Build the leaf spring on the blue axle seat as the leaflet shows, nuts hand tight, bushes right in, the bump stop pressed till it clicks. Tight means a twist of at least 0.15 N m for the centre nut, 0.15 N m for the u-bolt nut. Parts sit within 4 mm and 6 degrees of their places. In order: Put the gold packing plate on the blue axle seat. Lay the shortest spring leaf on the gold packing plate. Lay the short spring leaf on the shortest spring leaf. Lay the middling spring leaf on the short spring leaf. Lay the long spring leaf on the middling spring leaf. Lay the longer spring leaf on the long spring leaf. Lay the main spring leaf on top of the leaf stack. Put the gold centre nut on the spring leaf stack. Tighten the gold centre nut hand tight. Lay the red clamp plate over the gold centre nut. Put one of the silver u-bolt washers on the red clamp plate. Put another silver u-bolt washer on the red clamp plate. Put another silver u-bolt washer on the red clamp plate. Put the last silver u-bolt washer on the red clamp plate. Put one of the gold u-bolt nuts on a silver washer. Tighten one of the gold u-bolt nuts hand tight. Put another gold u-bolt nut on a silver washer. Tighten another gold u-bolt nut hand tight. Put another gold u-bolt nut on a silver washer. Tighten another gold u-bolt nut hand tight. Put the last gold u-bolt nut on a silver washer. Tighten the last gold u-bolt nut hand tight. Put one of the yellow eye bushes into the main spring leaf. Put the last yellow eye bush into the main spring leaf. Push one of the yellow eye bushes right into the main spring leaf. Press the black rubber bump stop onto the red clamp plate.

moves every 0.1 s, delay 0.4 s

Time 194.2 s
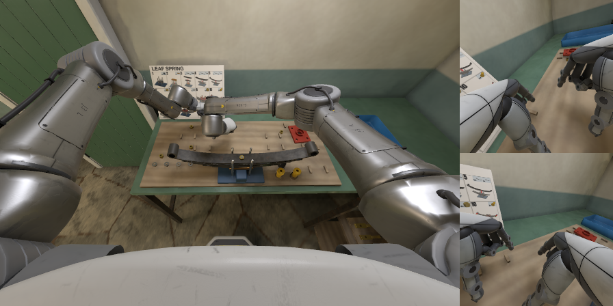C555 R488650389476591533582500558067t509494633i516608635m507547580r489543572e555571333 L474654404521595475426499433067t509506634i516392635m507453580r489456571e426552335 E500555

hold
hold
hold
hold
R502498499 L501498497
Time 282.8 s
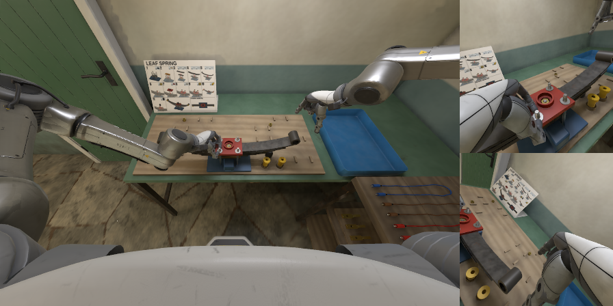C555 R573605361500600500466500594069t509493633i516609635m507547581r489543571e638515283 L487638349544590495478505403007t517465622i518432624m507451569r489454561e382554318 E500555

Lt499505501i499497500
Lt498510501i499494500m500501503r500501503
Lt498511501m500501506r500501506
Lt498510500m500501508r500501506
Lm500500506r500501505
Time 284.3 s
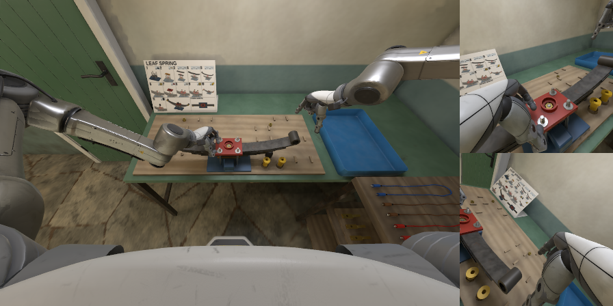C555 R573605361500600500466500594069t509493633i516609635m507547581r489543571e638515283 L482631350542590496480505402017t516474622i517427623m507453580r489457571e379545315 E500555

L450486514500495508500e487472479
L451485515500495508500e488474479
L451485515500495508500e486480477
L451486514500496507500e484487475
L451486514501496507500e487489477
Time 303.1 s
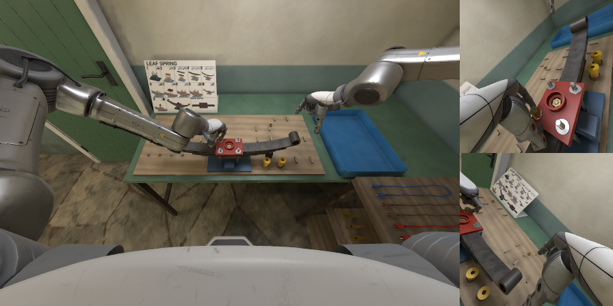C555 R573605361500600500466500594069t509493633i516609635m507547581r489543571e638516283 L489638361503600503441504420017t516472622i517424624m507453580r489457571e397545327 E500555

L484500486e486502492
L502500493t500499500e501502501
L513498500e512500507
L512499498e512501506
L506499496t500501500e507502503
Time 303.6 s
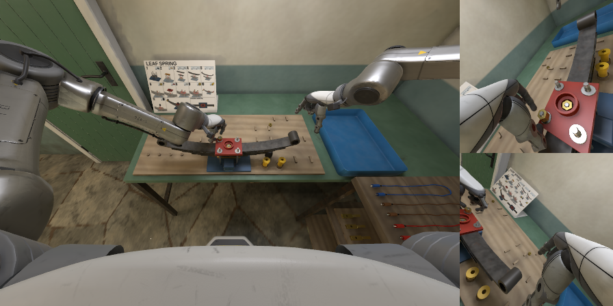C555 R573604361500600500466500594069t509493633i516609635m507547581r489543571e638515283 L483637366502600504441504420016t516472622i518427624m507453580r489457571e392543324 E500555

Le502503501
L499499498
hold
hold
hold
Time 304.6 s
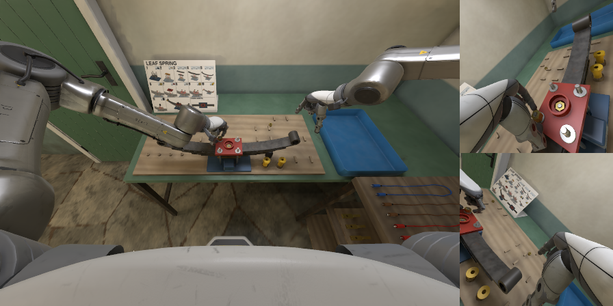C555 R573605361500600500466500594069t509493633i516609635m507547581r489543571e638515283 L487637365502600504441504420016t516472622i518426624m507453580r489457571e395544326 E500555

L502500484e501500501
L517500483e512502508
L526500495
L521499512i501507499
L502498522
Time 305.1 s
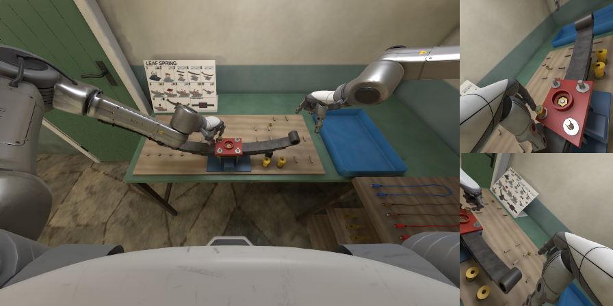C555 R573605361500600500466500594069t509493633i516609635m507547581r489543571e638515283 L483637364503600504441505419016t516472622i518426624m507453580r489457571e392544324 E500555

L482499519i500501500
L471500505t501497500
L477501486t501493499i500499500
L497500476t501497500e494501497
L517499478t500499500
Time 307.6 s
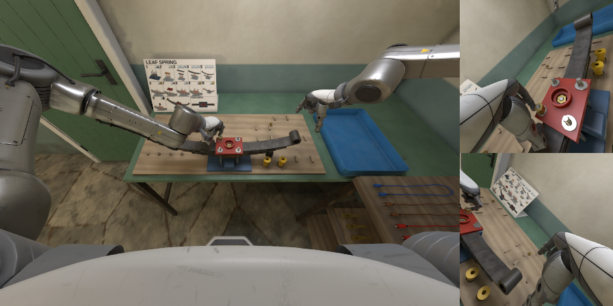C555 R573604361500600500466500594069t509493633i516609635m507547581r489543571e638515283 L485637362503600504442505419017t516471622i517422625m507453580r489457571e394545325 E500555

L470499505
L476500487t501493499
L497500476t501497499
L517499478t500499500
L526499494i500501500e522501512
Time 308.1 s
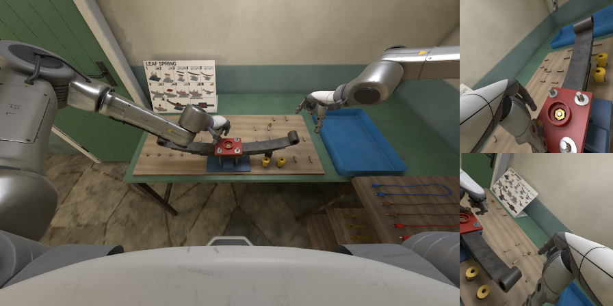C555 R572605361500600501466499594069t509493633i516609635m507547581r489543571e637515284 L487637368503600504441504419019t515476623i518427623m507453580r489457571e393544326 E500555

L522500512i501506498
L502499522i500502500
L482499519
L470499506
L476500488
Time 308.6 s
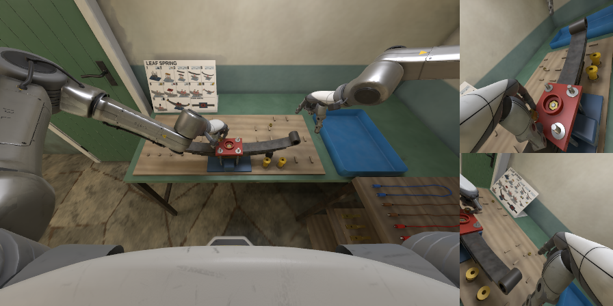C555 R573605361500600500466500594069t509493633i516609635m507547581r489543571e638515283 L490637362503600504441505419016t516471622i517426624m507453580r489457571e398546327 E500555

L497500476
L517499478e510504506
L527498494e522499513
L525499510i501507498
L503498522
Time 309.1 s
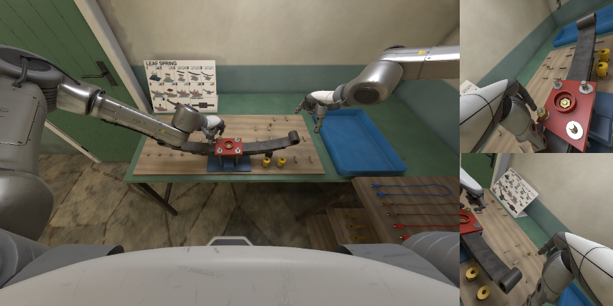C555 R573605361500600500466500594069t509493633i516609635m507547581r489543571e638515283 L484638364503600503442505419016t516472622i517427624m507453580r489457571e392546323 E500555

L482499519
L469499505i500499500
L472500492
L492501489
L509499498
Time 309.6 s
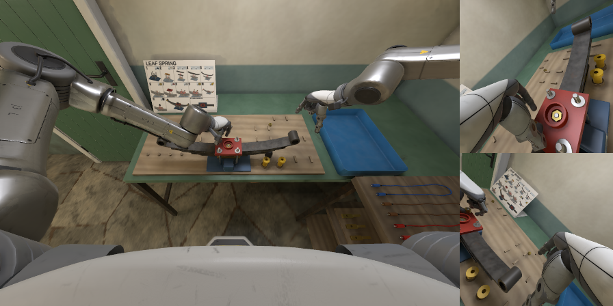C555 R572605361500600501466499594069t509493633i516609635m507547581r489543571e637515283 L491637366503600502441504419019t515476623i517427624m507453580r489457571e396545327 E500555

L514498500i500501500e514497508
L511499496
hold
L499500497
hold
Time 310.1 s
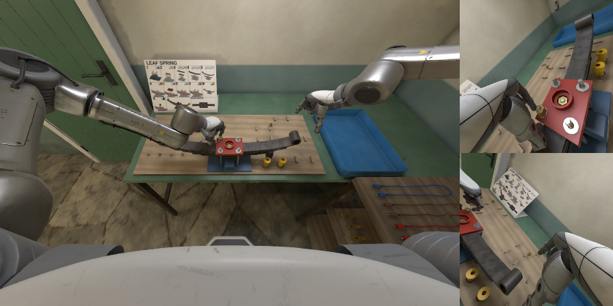C555 R573604361500600500466500594069t509493633i516609635m507547581r489543571e638515283 L486637365503600504441505419016t516472622i517426624m507453580r489457571e394545325 E500555

hold
hold
hold
hold
L499499499500497500500
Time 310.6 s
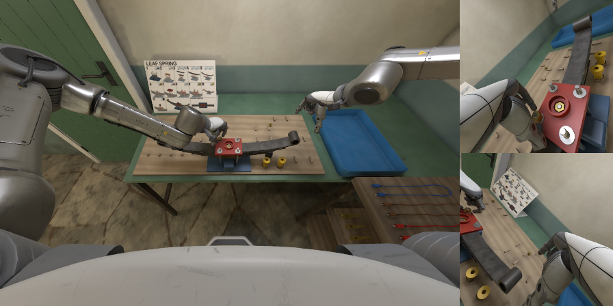C555 R573605361500600500466500594069t509493633i516609635m507547581r489543571e638515283 L488638364503600503441505419015t516472622i518427624m507453580r489457571e395545326 E500555

L499499499500494500500
L499499499500489500500
L499499499500485500500
L499499498501483500500
L499500498501482501500
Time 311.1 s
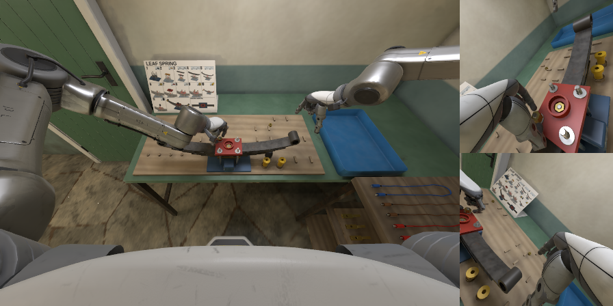C555 R573605361500600500466500594069t509493633i516609635m507547581r489543571e638515283 L487638364503600503444504418015t516472622i518427624m507453580r489457571e395546326 E500555

L500500498500481501500e515507507
L500499499500480500500
L500499499500481500500e516506507
L499500498500481501500
L499499498500482501500
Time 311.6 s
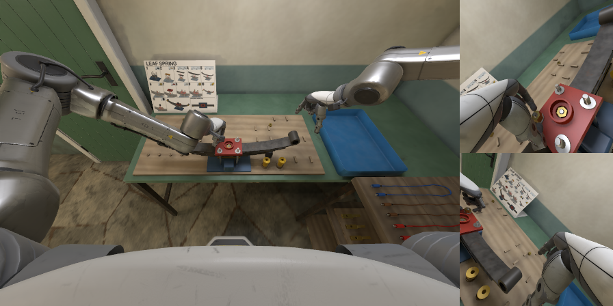C555 R573605361500600500466500594069t509493633i516609635m507547581r489543571e638515283 L487638364502600504469505405015t516472622i518427624m507453580r489457571e399550328 E500555

L499499499501484501500e516504506
L500499499501487500500
L499499499500491500500
hold
L499500498500498501500
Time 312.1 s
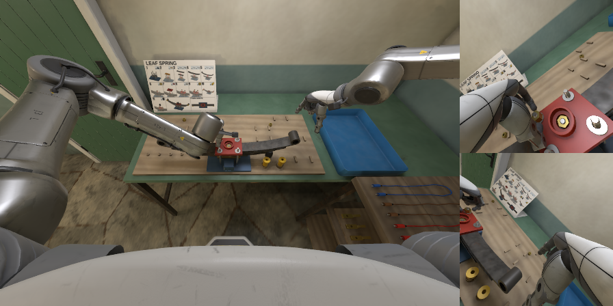C555 R573605361500600500466500594069t509493633i516609635m507547581r489543571e638515283 L487637364500600504502504400015t516472622i518427624m507453580r489457571e406552331 E500555

hold
Lt501496500i501504500
Lt501495500i501505500
Lt501495500i501505500
Lt501495500i500505500
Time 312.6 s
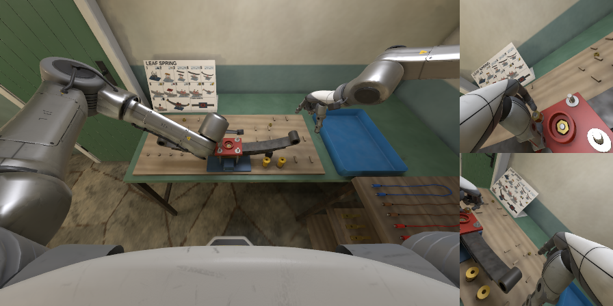C555 R573605361500600500466500594069t509493633i516609635m507547581r489543571e638515283 L487637364499600504514504401015t516472622i518427624m507453580r489457571e409553332 E500555

Lt501495500i500502500
L499499499t501495500i499500500
Lt500495498i501506497
Lt501485494i503517492m500500497r500499498
Lt502476488i505526485r500500497
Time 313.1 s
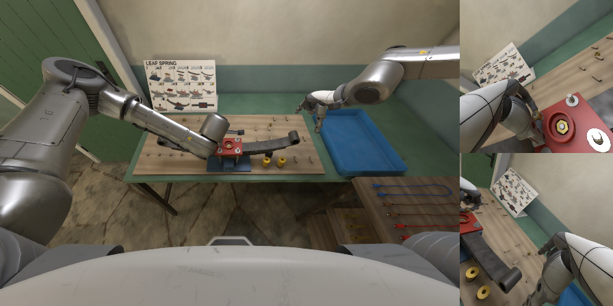C555 R573605361500600500466500594069t509493633i516609635m507547581r489543571e638515283 L487637364499600504514505401006t517465622i518432624m507453580r489457571e409553332 E500555

Lt503473487i506527484m500500496r500500497
L499499499500504500500t503472487m500500497r500500497
L499499499500511500500t503472487m500500497r500500497
L499499499501516500500t503472487m500500497r500500497
L499499499501518499500t503472486m500500497r500499497e486492495
L499499500500518499500t503472487m500500497r500499497
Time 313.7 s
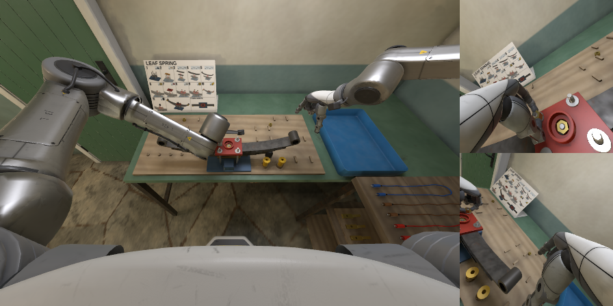C555 R573605361500600500466500594069t509493633i516609635m507547581r489543571e638515283 L487637364499600504512504401003t517463622i518434623m507453576r489456567e408553332 E500555

L499499500500518500500t503472487m500500497r500499497
L499498500501518500500t503472487m500500497r500499497
L499499500501518500500t503472486m500499497
L499499500500518499500t503472486r500499499
L499499500500518499500t503472486r500499499
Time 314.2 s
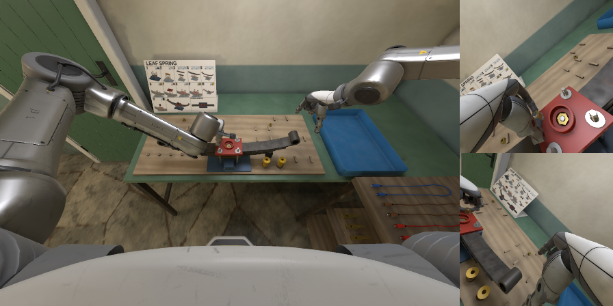C555 R573605361500600500466500594069t509493633i516609635m507547581r489543571e638515283 L487637364500600504482504402004t517463622i518434623m507453571r489455562e402550329 E500555

L499498500501518499500t503472487m500499499e491492496
L500498500501518500500t503472487
L500498500501518500500t503472486
L500499500501518499500t503472486
L500499500501518499500t503472486
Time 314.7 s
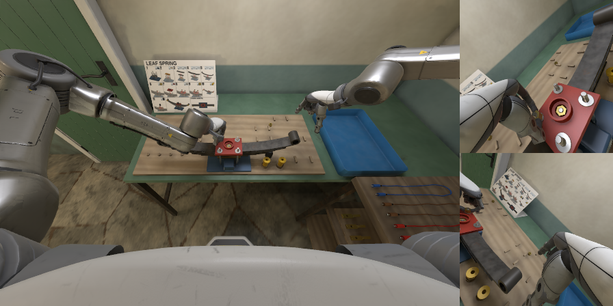C555 R573605361500600500466500594069t509493633i516609635m507547581r489543571e638515283 L487638364502600503453504412004t517464622i518434623m507452568r489454560e396547327 E500555

L500498500500518500500t503472486
L500498500500515500500t503472486
Lt503472486
Lt503472486
Lt503472486
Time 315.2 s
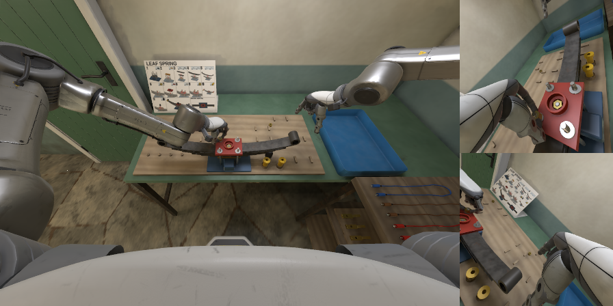C555 R573605361500600500466500594069t509493633i516609635m507547581r489543571e638515283 L488638364503600503428504431005t517464622i518434623m507451568r489454560e395543326 E500555

Lt503472486
Lt503472486
Lt503472486
Lt503472486
Lt503472486
Lt503472486
Lt503472486
L499498500501505500500t503472486
L499499500501510500500t503472486
L499499500501514499500t503472486
L500499500500515499500t503471486
L500499500500516500500t503472486
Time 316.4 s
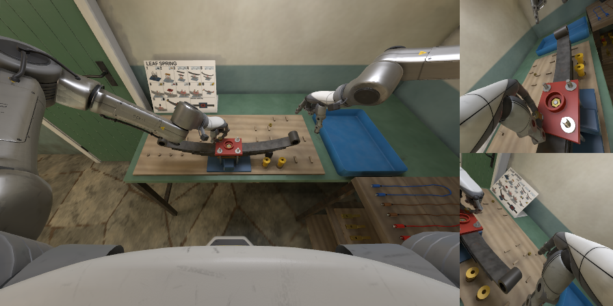C555 R573605361500600500466500594069t509493633i516609635m507547581r489543571e638515283 L488638364503600502424504436005t517464622i518434623m507451568r489454560e394541325 E500555

L500499499500516500500t503471486
L500498499500512500500t503472486
L501498498500506499500t503472486
L501499497t503472487
Lt503472487
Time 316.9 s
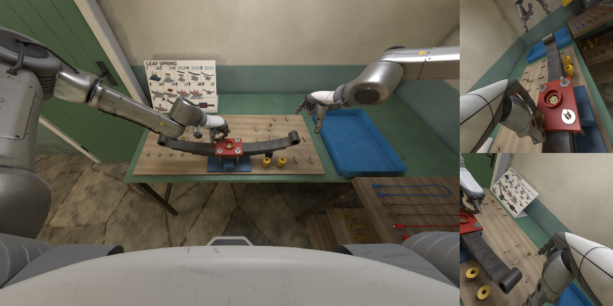C555 R573605361500600500466500594069t509493633i516609635m507547581r489543571e638515283 L487638365503600502410504456005t517464622i518434623m507451568r489454560e398536326 E500555

L501499496500501500500t503472487
Lt503472487
Lt503472487
Lt503472487
Lt503472487
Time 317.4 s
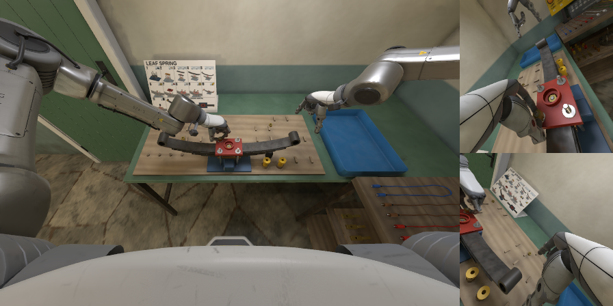C555 R573605360500600500466500594069t509493633i516609635m507547581r489543571e638515282 L487638365504600502407504463005t517463622i518434623m507451568r489454560e398535326 E500555

Lt503472487
Lt503472487
L500499498t503472487
Lt503472487
L500499498t503472487
Lt502472487
L499499499t502472487
Lt502472487
Lt502472487
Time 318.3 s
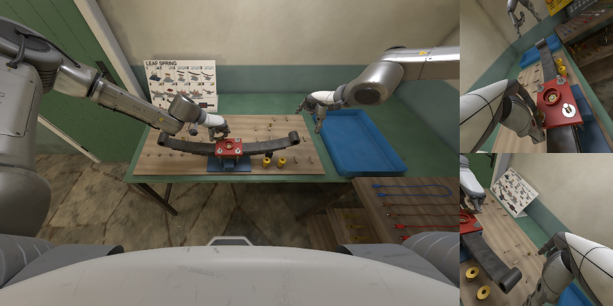C555 R573605360500600500466500594069t509493633i516609635m507547581r489543571e638515283 L487638365504600501407504463004t517463622i518434623m507451568r489454560e399535327 E500555

L500499498t502473486
L499499499t502473486
Lt502472486
Lt502473487
Lt502473487
Lt501478490i504522488
Lt500491497i501509497
Lt500501500i499500500
Li499500500
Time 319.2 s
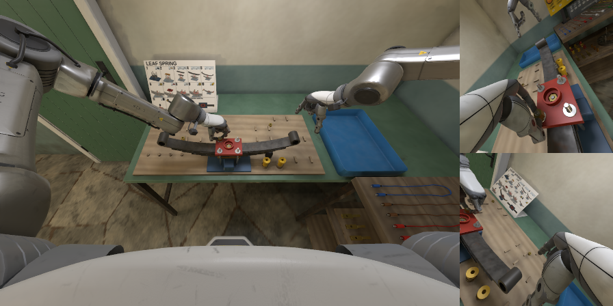C555 R573605361500600500466500594069t509493633i516609635m507547581r489543571e638515283 L487638366504600501407504463004t517463622i519434624m507451568r489454560e399534327 E500555

Lt500501500i500499500
Lt500501500
Lt500503500i500498499
Lt499507500i499494499m500501503r500501503
Li499493499m500501506r500502506
Li499496500m500501506r500503507
Lm500500507r500502507
Li500501500m500500506r500501505
Li500501500m500500505
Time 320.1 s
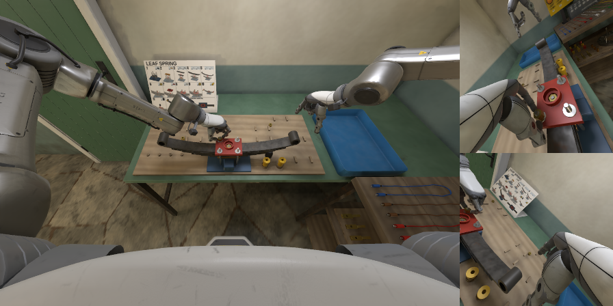C555 R573605361500600500466500594069t509493633i516609635m507547581r489543571e638515283 L487638366504600501407504463014t516470622i518427623m507452571r489455563e398535327 E500555

Lr500500502
hold
hold
L501499497500497500500
L502499495500494500500m500500501
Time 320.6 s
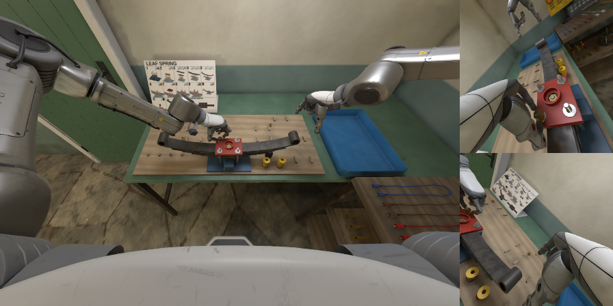C555 R573605361500600500466500594069t509493633i516609635m507547581r489543571e638515283 L487638366504600501407504463016t516472622i517427623m507453579r489457571e398535327 E500555

L501499495501491500500
L499499497501488500500
L499499498500484500500
L499499499500483500500
L499500499500484500500
L499500499501486500500
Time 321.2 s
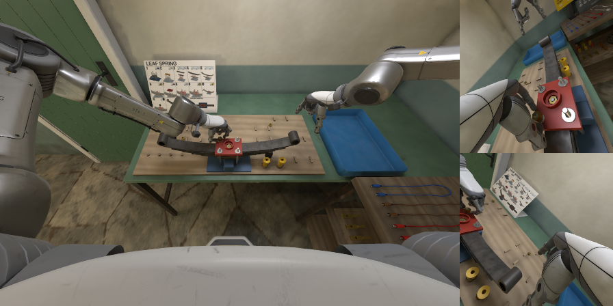C555 R573605361500600500466500594069t509493633i516609635m507547581r489543571e638515283 L487638365504600502413504452016t516472622i517427623m507453580r489457571e395538326 E500555

L500499498501489500500
L499499498500492500500
L499499498500496500500
hold
hold
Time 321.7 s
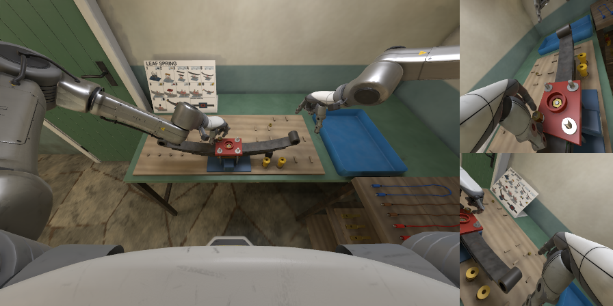C555 R573605361500600500466500594069t509493633i516609635m507547581r489543571e638515283 L487637365503600503429504430016t516472622i517427623m507453580r489457571e393544325 E500555

Lt500498500i500501500
Lt501495500i501505500
hold
Lt501495500i501505500
Lt501495500i500504500
Lt501495500i500505500
Lt500499500i500501500
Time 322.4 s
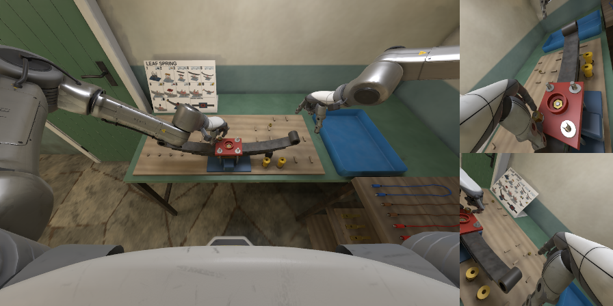C555 R573605361500600500466500594069t509493633i516609635m507547581r489543571e638515283 L487637364503600503431504428011t517469622i518429623m507453580r489457571e393545325 E500555

L499500499t501490496i502510495m500500498r500499499
Lt502480491i504520489m500500496r500500497
Lt503472487i505526484r500500497
Lt503473488m500500497r500500497
L500499499500506500500t503472488i505525485m500500497r500500497
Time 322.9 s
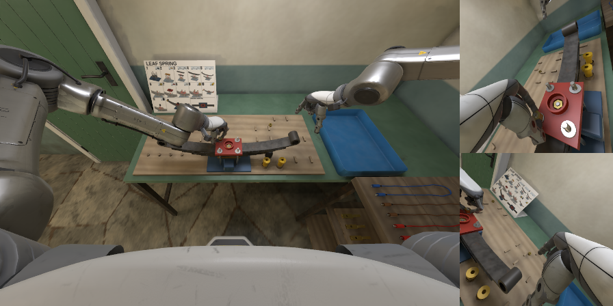C555 R573605361500600500466500594069t509493633i516609635m507547581r489543571e638515283 L487637364503600503431504428005t517464622i518433624m507453580r489457571e393545325 E500555

L500499499500512500500t503473488m500500497r500500497
L500499499501516499500t503473487m500500497r500500497
L500499500501515499500t503473487m500500497r500499497
L500499499500510499500t503472487m500500497r500499497
Lt503472487m500500497r500499497
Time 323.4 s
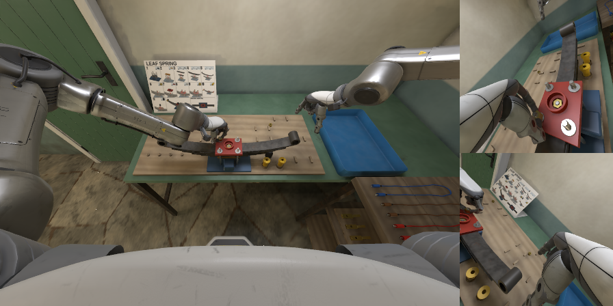C555 R573605361500600500466500594069t509493633i516609635m507547581r489543571e638515283 L487638365503600502426504433004t517463622i518434623m507452574r489457566e394543325 E500555

Lt503473487m500500497r500499498
L500499499501501500500t503472487m500499498
Lt503472487m500499498r500498499
Lt503472487
Lt503472487
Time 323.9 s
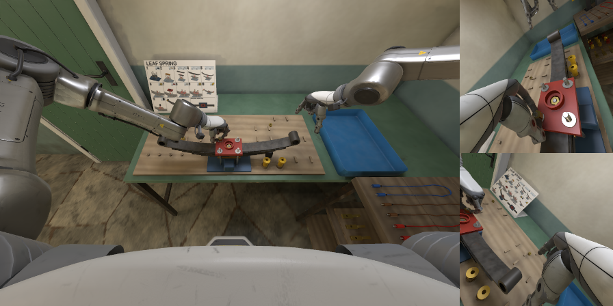C555 R573605361500600500466500594069t509493633i516609635m507547581r489543571e638515283 L487638365504600502417504444004t517463622i518434623m507452569r489455561e394541325 E500555

Lt503472487
Lt503472487
Lt503472487
Lt502479491i504520490
Lt500493497i501507497
Lt500501500i500500501
Li500499500
Lt500501500
L499499499i500499499
Lt500502499i500498499
Lt499507500i499494500m500501504r500501503
Lt499507500m500501506r500501506
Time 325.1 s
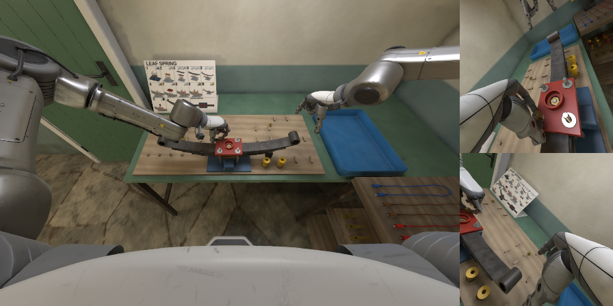C555 R573605361500600500466500594069t509493633i516609635m507547581r489543571e638515283 L487638365504600503417504445008t517466622i518432624m507451567r489453560e394541325 E500555

Lt499504500i499497500m500500506r500501506
Lm499500507r500501506
Lm499500506r500502505
Lm500501505
Lm500500502r500501502
Lm500500501
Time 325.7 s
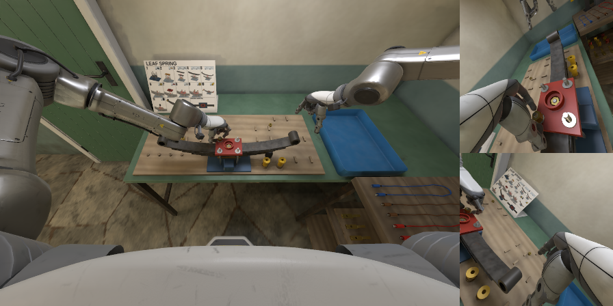C555 R573605361500600500466500594069t509493633i516609635m507547581r489543571e638515283 L487637365504600503417504445017t516472622i517426623m507452575r489455567e394541325 E500555

Lm500500501
hold
hold
hold
hold
L500500498
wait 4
L499497499
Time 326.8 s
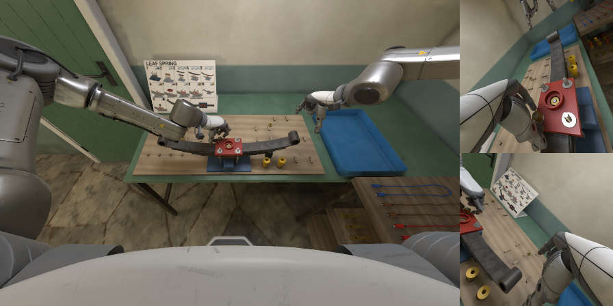C555 R573605361500600500466500594069t509493633i516609635m507547581r489543571e638515283 L488638364504600503417504445016t516472622i517426623m507453580r489457571e394541325 E500555

L499490499
L498482499
L494478501499498499500
L487479505497496497500
L474492512495492494500
L463507517493488491500
L458516519492486490500
